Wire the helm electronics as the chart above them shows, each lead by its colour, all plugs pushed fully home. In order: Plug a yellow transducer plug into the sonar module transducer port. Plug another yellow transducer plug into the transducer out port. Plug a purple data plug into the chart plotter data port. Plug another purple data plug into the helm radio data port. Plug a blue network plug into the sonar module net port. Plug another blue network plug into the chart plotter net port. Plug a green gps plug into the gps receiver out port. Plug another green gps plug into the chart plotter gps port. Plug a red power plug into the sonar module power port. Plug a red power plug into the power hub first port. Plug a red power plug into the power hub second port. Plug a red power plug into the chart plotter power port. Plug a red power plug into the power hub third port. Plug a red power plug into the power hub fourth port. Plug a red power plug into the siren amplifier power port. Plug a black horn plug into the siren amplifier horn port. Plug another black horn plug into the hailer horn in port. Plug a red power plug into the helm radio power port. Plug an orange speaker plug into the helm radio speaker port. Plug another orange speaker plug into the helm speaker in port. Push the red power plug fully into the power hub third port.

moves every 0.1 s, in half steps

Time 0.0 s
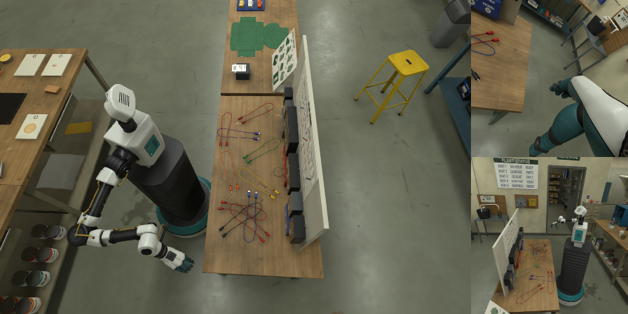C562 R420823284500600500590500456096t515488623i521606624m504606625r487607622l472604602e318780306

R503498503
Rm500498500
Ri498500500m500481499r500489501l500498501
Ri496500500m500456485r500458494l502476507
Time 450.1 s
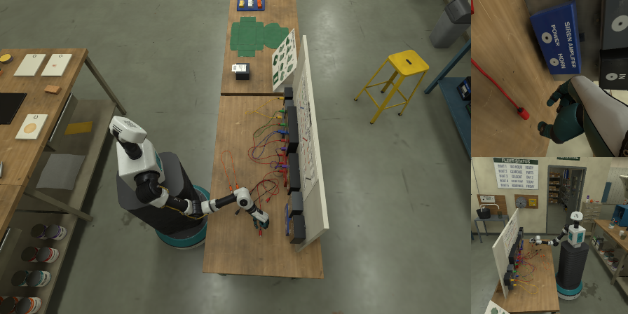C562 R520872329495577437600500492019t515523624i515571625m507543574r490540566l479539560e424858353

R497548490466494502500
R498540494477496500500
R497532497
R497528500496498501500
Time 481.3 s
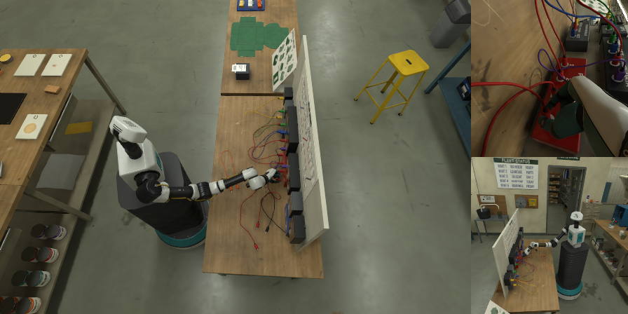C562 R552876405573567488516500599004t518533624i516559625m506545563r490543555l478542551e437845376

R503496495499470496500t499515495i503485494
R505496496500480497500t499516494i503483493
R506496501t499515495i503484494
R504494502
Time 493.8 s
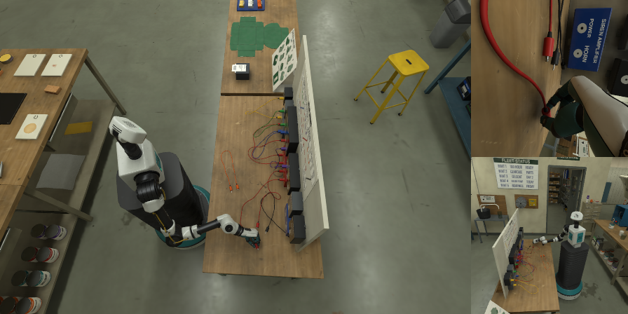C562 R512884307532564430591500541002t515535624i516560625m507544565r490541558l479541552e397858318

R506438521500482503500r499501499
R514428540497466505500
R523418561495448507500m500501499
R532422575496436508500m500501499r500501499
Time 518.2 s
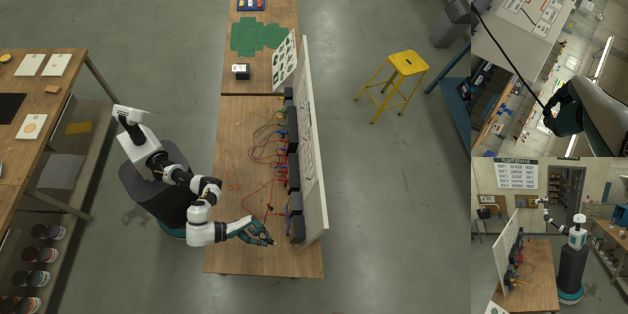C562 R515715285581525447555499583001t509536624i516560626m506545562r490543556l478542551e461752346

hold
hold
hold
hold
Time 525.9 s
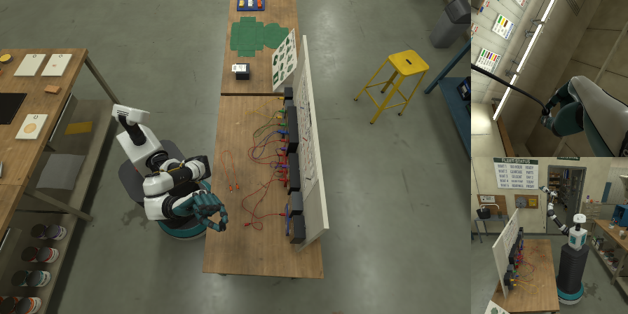C562 R484658286563476427560455566002t514535624i516560626m506545562r490543556l478542551e451729360

hold
hold
hold
hold
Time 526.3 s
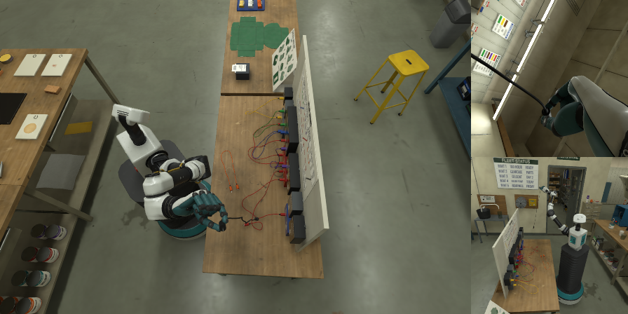C562 R484658286563476427560455566002t514535624i516560626m506545562r490543556l478542551e451729360

hold
hold
hold
hold
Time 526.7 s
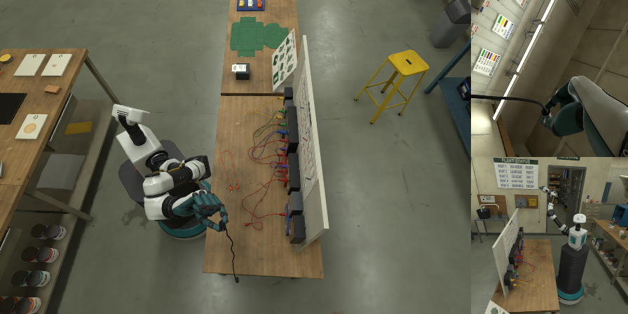C562 R484658286563476427560455566002t513535624i516560626m506545562r490543556l478542551e451729360

hold
hold
hold
hold
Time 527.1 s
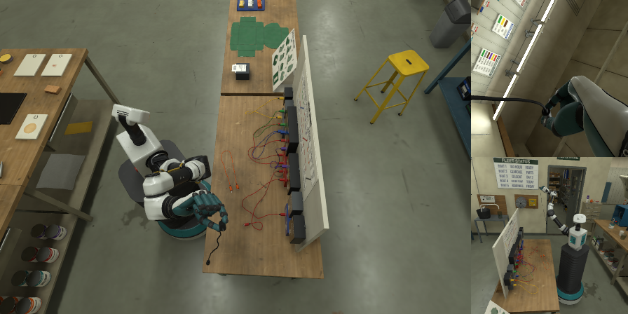C562 R484658286563476427560455566002t513535624i516560626m506545562r490543556l478542551e451729360

hold
hold
hold
hold
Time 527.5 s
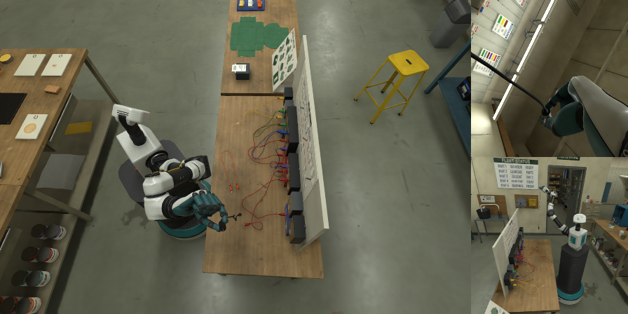C562 R484658286563476427560455566002t513535624i516560626m506545562r490543556l478542551e451729360

hold
hold
hold
hold
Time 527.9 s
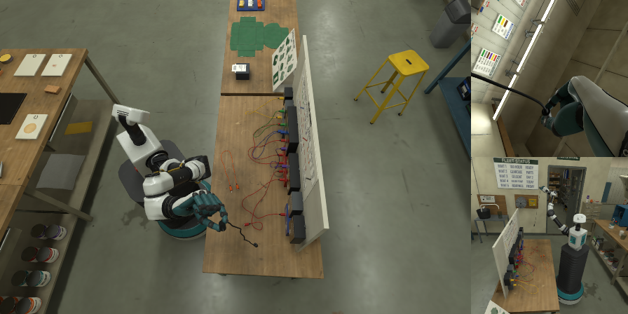C562 R484658286563476427560455566002t513535624i516560626m506545562r490543556l478542551e451729360

hold
hold
hold
hold
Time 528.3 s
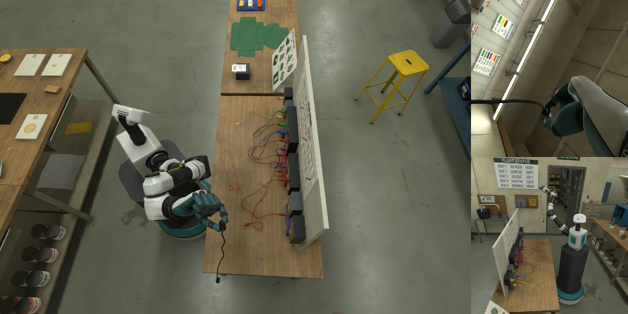C562 R484658286563476427560455566002t513535624i516560626m506545562r490543556l478542551e451729360

hold
hold
hold
hold
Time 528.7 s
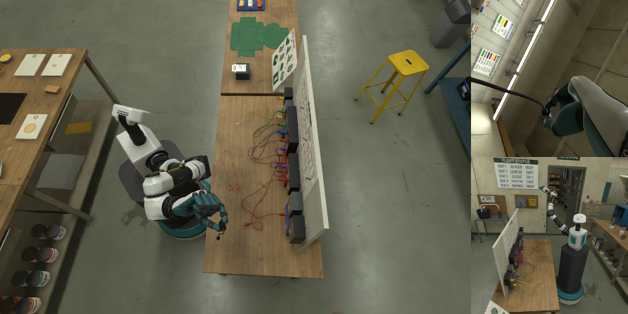C562 R484658286563476427560455566002t513535624i516560626m506545562r490543556l478542551e451729360

hold
hold
hold
hold
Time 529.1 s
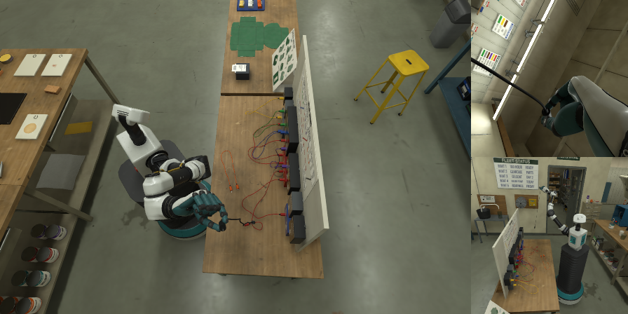C562 R484658286563476427560455566002t513535624i516560626m506545562r490543556l478542551e451729360

hold
hold
hold
hold
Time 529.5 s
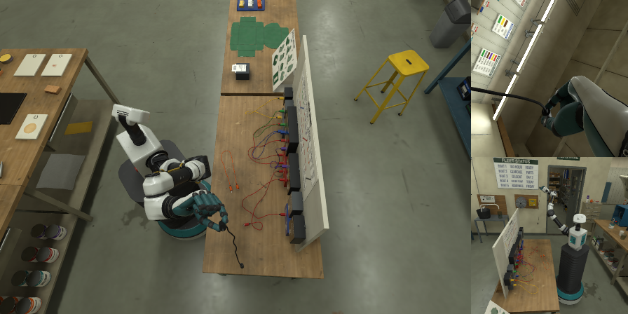C562 R484658286563476427560455566002t513535624i516560626m506545562r490543556l478542551e451729360

hold
hold
hold
hold
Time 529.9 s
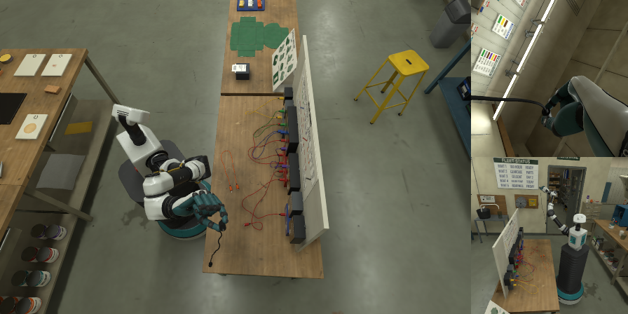C562 R484658286563476427560455566002t513535624i516560626m506545562r490543556l478542551e451729360

hold
R506502539494506502500
R513508577489510506500
R520512612485514507500
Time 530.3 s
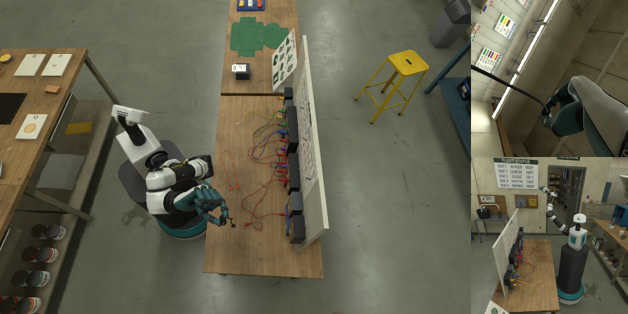C562 R485659292561474425563458566002t513535624i516560626m506545562r490543556l478542551e456733364

R522516623483514508500
R520520627482516507500
R519522623481514505500
R517522620481514502500
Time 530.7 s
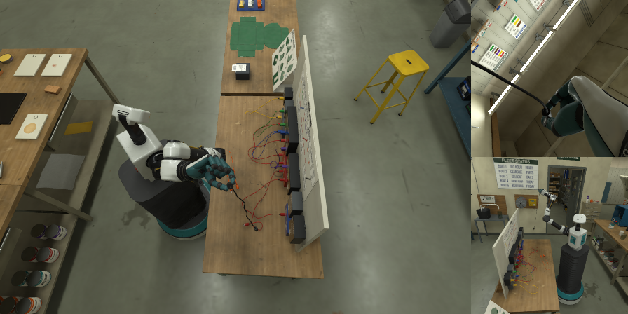C562 R489663317555467423571469564002t513535624i516560626m506545562r490543556l478542551e468744378

R515524618480512501500
R515526621479512499500
R515528618480510498500
R517528620480508498500
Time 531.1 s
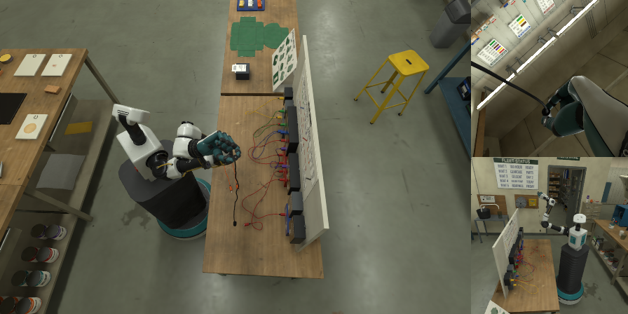C562 R492668337549457424575477561002t513535624i516560626m506545562r490543556l478542551e474758392

R515530618479508496500
R513530618476508496500
R513532618476506496500
R513532615478506495500
